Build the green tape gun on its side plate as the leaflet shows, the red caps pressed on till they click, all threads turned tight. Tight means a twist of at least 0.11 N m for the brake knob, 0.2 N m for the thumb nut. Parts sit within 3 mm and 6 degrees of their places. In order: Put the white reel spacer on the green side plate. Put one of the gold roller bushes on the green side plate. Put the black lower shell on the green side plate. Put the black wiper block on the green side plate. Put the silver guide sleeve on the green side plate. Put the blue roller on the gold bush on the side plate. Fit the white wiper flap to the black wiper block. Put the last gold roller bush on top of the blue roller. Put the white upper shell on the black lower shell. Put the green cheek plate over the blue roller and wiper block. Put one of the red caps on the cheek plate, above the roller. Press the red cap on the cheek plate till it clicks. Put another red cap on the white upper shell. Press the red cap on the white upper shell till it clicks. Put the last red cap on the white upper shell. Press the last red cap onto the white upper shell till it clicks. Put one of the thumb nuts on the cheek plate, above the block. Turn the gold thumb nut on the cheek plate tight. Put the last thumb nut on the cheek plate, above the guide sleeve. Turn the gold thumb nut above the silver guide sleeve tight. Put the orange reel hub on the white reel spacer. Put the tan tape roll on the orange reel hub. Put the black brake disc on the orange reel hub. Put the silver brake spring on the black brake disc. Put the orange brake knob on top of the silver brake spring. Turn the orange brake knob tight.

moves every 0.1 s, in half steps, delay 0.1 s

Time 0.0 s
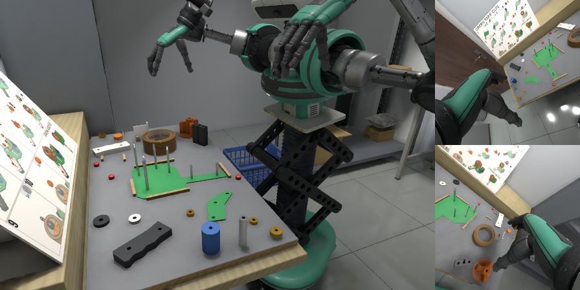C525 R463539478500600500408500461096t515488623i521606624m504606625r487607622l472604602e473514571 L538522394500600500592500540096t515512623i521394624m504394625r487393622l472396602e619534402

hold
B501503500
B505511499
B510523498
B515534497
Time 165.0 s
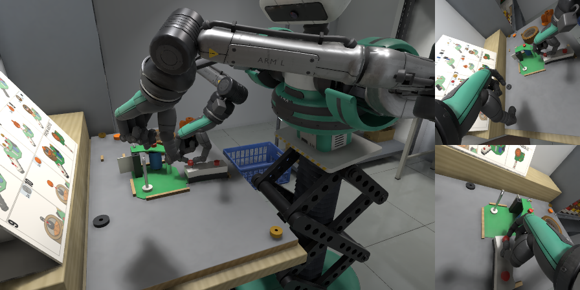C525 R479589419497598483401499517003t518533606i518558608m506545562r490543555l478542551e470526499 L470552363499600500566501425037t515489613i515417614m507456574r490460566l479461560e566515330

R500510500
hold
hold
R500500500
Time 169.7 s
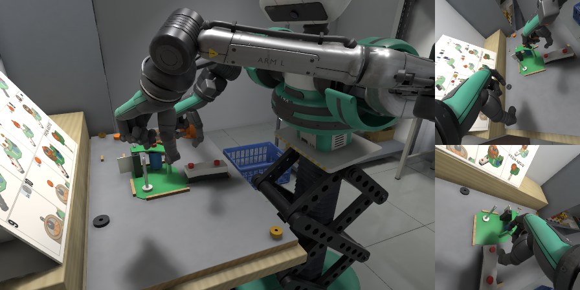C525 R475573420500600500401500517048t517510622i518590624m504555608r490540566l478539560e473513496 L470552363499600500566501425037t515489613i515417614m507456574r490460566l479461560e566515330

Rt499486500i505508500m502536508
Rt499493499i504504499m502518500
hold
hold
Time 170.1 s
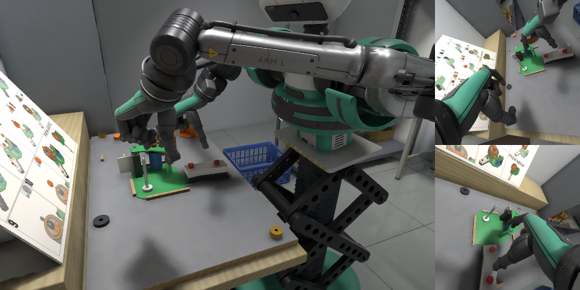C525 R475573420500600500401500517096t516488623i524605624m506605625r490540566l478539560e473513496 L470552363499600500566501425037t515489613i515417614m507456574r490460566l479461560e566515330

R487480513500502500500t499508501i500493501m500493500
R470464528500504500500t499511501i500486501m500488500
R446470548500508500500t499512501i500485501m500488500
R428490564500512500500t500512500i500488500m500488500
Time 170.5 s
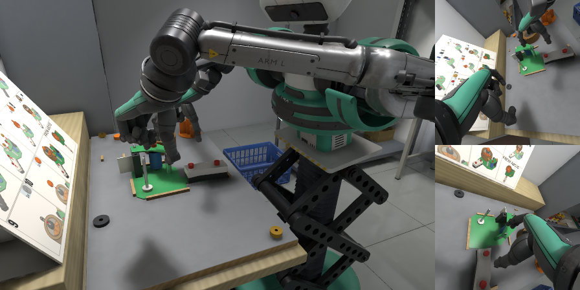C525 R470569423500600500402500519084t515497624i524595625m507597625r490540566l478539560e473512499 L470552363499600500566501425037t515489613i515417614m507456574r490460566l479461560e566515330

R420500571500512500500t500512500i500488500m500488500e503506579
R420500571500512500500t500512500i500488500m500488500e508504573
R420500569500512502500t500513500i500488500m500488500
R420500569500514502500t500511500i500494500m500488500
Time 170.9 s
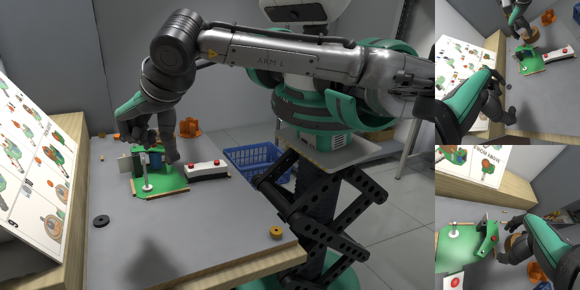C525 R453568438500600500404500528056t515510624i524580625m507582625r490540566l478539560e474513515 L470552363499600500566501425037t515489613i515417614m507456574r490460566l479461560e566516330

R420500571500514502500t500509500i500495500m500495500
R420498571500512500500t500502500i500496500m500495500e514510549
R420500571500512500500t500503500e514508545
R422500572500512502500i500499500l501500499e513510537
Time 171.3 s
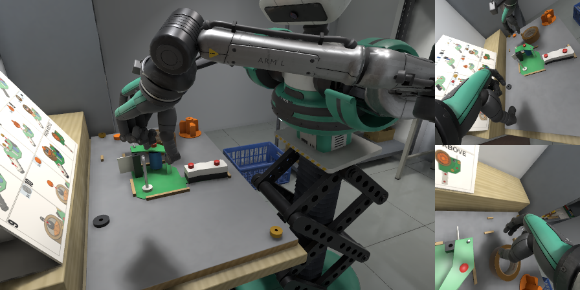C525 R434568455500600499407501537038t515520624i524572625m507573625r490540566l478539560e477516530 L470552363499600500566501425037t515489613i515417614m507456574r490460566l479461560e566515330

R422500572500514502500t501508499i500497499m500496499r500500498l501500498e509512531
R420500571500514502500t500501500i500499500m500499500r501500500l501500500e510510525
R420500571500512502500i500501500m500501500r500500501l500500501e508506521
R422500572500512502500i500501501r500500501l500500501
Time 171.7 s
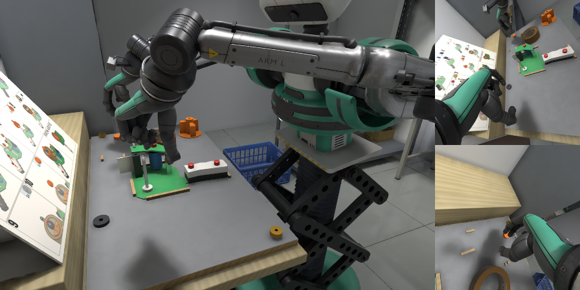C525 R416569470500600499411500546033t515523624i524571625m507571625r491540566l479539559e479518536 L470552363499600500566501425037t515489613i515417614m507456574r490460566l479461560e566515330

R422500572500512500500i500501500
R422508570500512500500
R426528564500512502500
R435550555502510502500
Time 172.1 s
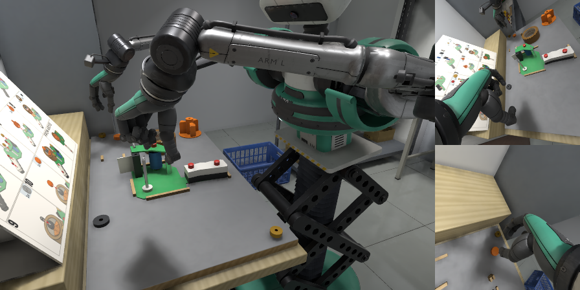C525 R401570483500600498415501553035t515522624i524572625m507572625r490540566l479539560e479520537 L470552363499600500566501425037t515489613i515417614m507456574r490460566l479461560e566515330

R455574538502508502500e491522489
R474588522e493522491
R491580507
R500562500
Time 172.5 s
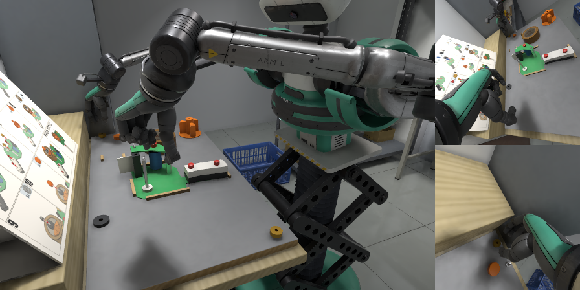C525 R392587491500600499418500557035t515522624i524572625m507572625r490540566l479539560e477526534 L470552363499600500566501425037t515489613i515417614m507456574r490460566l479461560e566515330

R502534498
hold
hold
hold
R500508500
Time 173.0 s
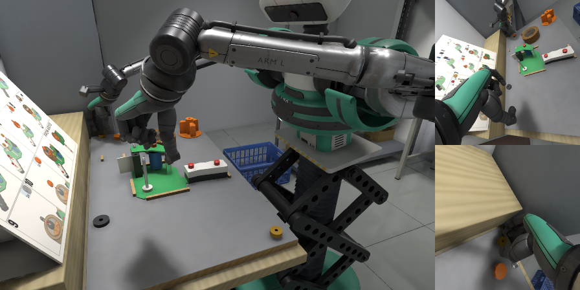C525 R393592490499600499418500557035t515522624i524572625m507572625r490540566l479539560e477528534 L470552363499600500566501425037t515489613i515417614m507456574r490460566l479461560e566515330

R500516500500502500500
R502520500
R502516498
hold
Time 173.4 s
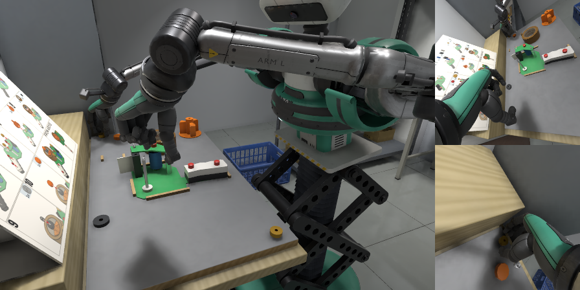C525 R393595490499600499418500557035t515522624i524572625m507572625r490540566l479539560e476529534 L470552363499600500566501425037t515489613i515417614m507456574r490460566l479461560e566515330

R500502500
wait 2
Rt500503500i500498500m500498500
Rt500509500i500492500m500492500
Rt500506500i500494500m500494500
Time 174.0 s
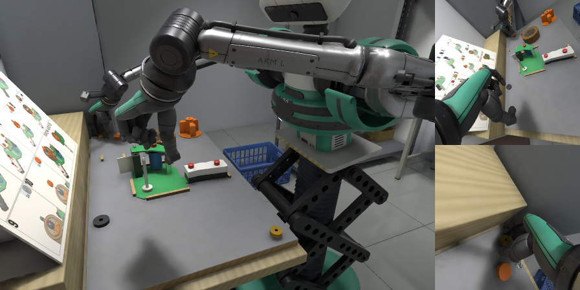C525 R393596490499600499418500557035t515522624i524572625m507572625r490540566l479539560e476530533 L470552363499600500566501425037t515489613i515417614m507456574r490460566l479461560e566515330

Rt500505499i500498500m500498500r500500499l500500499
Rt501510497i499496499m500496498r500500497l500500497
Rt501514496i499494498m499494498l501500497
Rr500500497
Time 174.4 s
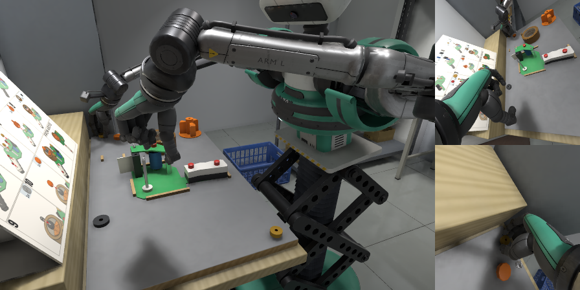C525 R393596490499600499418500557020t515531623i523566625m507566625r490540564l479539558e476530533 L470552363499600500566501425037t515489613i515417614m507456574r490460566l479461560e566515330

Rr500500497l501501498
R500494500m500494498l500500498
R500468500r500500497l500500498
R502440500500498498500r500500497l500500498
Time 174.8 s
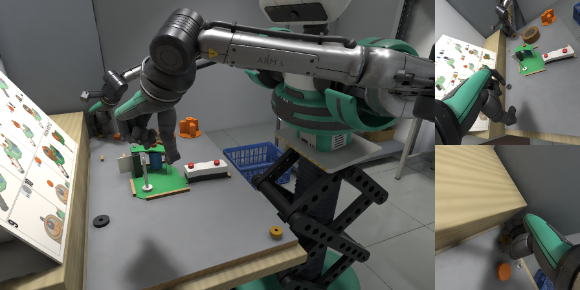C525 R393595490499600499418500557018t515532623i523565625m506566625r490540561l479540555e476529534 L470552363499600500566501425037t515489613i515417614m507456574r490460566l479461560e566515330

R509416493500492498500
R518406481500480500500r500501497l500501498e513464517
R531416461500462500500
R545438442500444500500
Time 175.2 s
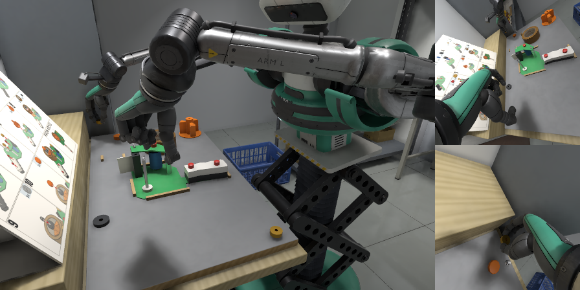C525 R395577487499600499412500548018t515532623i523565625m506566625r490540558l479540553e479523538 L470552363499600500566501425037t515489613i515417614m507456574r490460566l479461560e566515330

R554466430500434500500t500511497r499501499l500501499
R558486427500432500500
R558498427500432498500e511500517
R559500425498430498500i500495499r500502499l500501499e507500511
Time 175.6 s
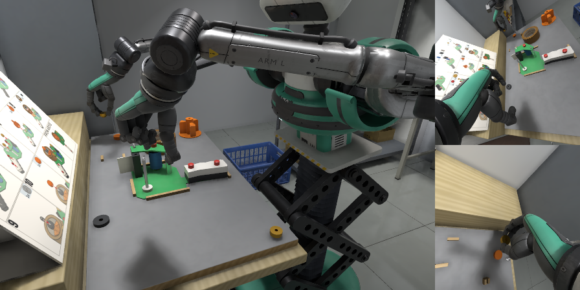C525 R407571473500600500400500502018t515532623i523565625m506566625r490541557l478541552e483522543 L470552363499600500566501425037t515489613i515417614m507456574r490460566l479461560e566515330

R559498425498430498500e505500508
R558500427498430500500
R558502427498430500500
R559502425498430498500
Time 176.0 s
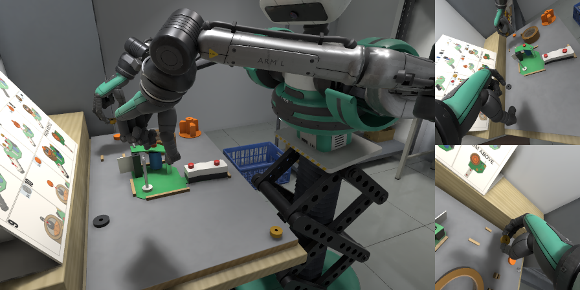C525 R418571459500600500409500458018t515532624i524564625m506566625r490543556l478542551e483523544 L470552363499600500566501425037t515489613i515417614m507456574r490460566l479461560e566515330

R559500423498432498500
R557500423498432500500 L500500500
R554500426498434500500e481504468
R550500434498440498500e479502462
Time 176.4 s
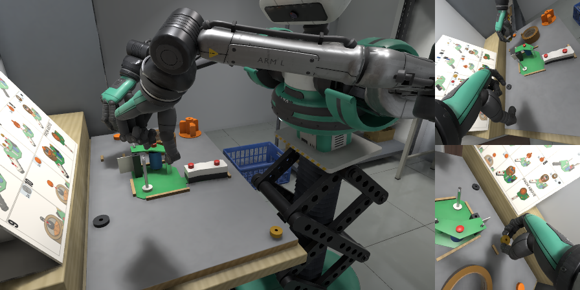C525 R431571443500600500441500419018t515532624i524564625m506566625r490543556l478542551e480524540 L470552363499600500566501425037t515489613i515417614m507456574r490460566l479461560e566515330

R538498449498454498500e483506468
R525500466498468500500e488506477
R513502483498484500500
hold
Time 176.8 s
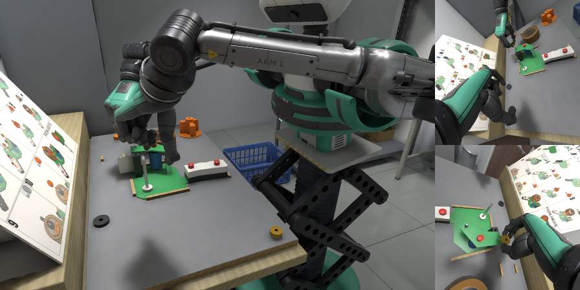C525 R439571432501600500473500404018t515532624i524564625m506566625r490543556l478542551e477525533 L470552363499600500566501425037t515489613i515417614m507456574r490460566l479461560e566516330

hold
hold
R500506502
R502512502
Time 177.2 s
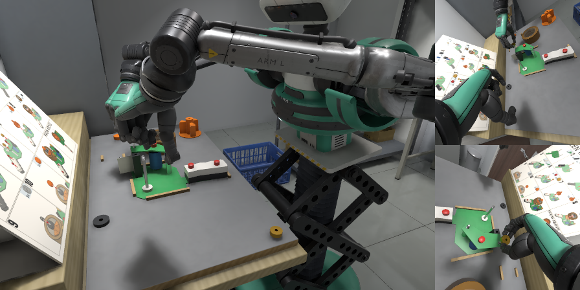C525 R440572431501600499475499403018t515532624i524564625m506566625r490543556l478542551e477525533 L470552363499600500566501425037t515489613i515417614m507456574r490460566l479461560e566515330

R502512502
R500510502
R500510502
R500510500
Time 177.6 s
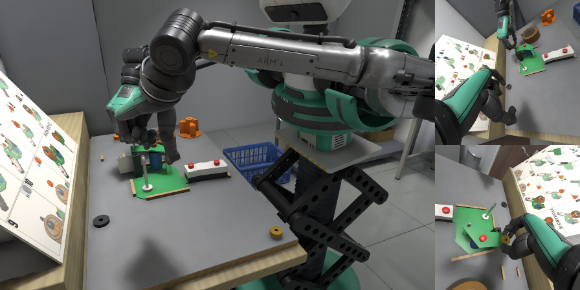C525 R440574432501600499475499403018t515532624i524564625m506566625r490543556l478542551e477526534 L470552363499600500566501425037t515489613i515417614m507456574r490460566l479461560e566515330

R502512500
R502512500
hold
R500502500
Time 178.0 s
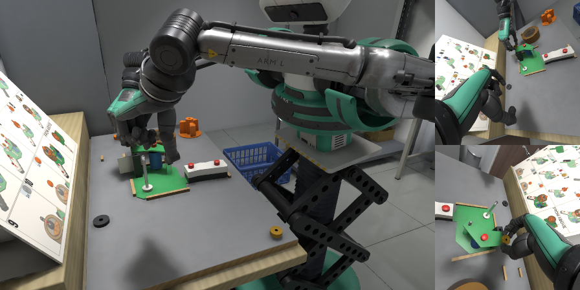C525 R440576432501600499475499403018t515532624i524564625m506566625r490543556l478542551e477527534 L470552363499600500566501425037t515489613i515417614m507456574r490460566l479461560e566515330

hold
hold
R500500500500522500500
R502500500500546500500
R502500500500568500500e504474500
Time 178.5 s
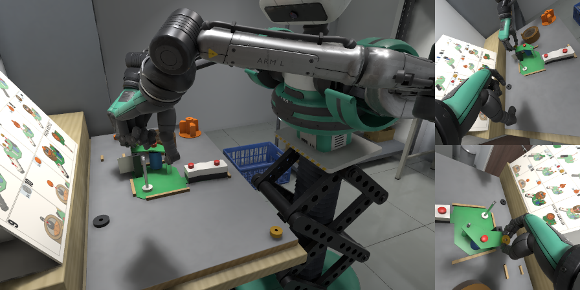C525 R440577431501600499464499407018t515532624i524564625m506566625r490543556l478542551e477527534 L470552363499600500566501425037t515489613i515417614m507456574r490460566l479461560e566515330

R502500500502580500500e497482488
R502500498502590500500t502511497i498495499m500493498
R502500496500604500500
R502500496500612500500
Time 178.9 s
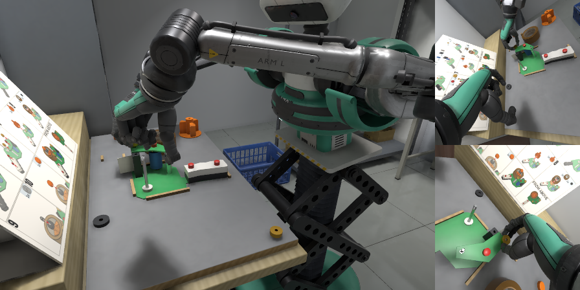C525 R440577431501600499417500444018t514532624i523564625m506566625r490543556l478542551e476523532 L470552363499600500566501425037t515489613i515417614m507456574r490460566l479461560e566515330

R500500496500614500500
R500500496502614500500e481480394
R500500498502614500500e488482387
R500500498502616498500e497482389
